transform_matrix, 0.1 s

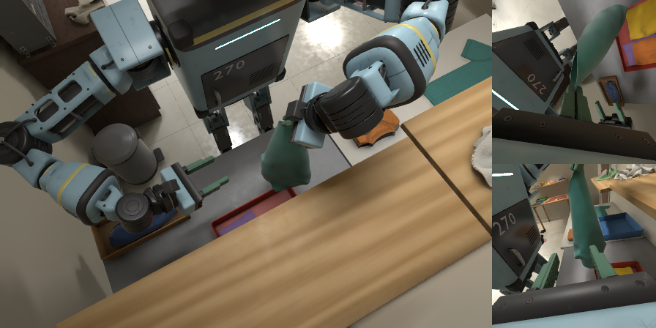R 328 -209 359, -12 95 -28, 99 13 0, 55. L 350 -28 472, -52 -14 -84, 68 -66 -31, 2. Base. Camera 610 -234 1045, -35 13 -93, 47 88 -6
right matrix: -0.034 0.992 -0.122 0.328 0.278 0.127 0.952 -0.209 0.960 -0.002 -0.281 0.359; gripper: 0.055
left matrix: 0.519 0.680 -0.517 0.350 0.735 -0.665 -0.136 -0.028 -0.436 -0.309 -0.845 0.472; gripper: 0.002
base: 0.000 0.000 0.000

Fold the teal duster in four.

left matrix: 0.519 0.680 -0.518 0.350 0.735 -0.664 -0.136 -0.028 -0.436 -0.310 -0.845 0.472; gripper: 0.003
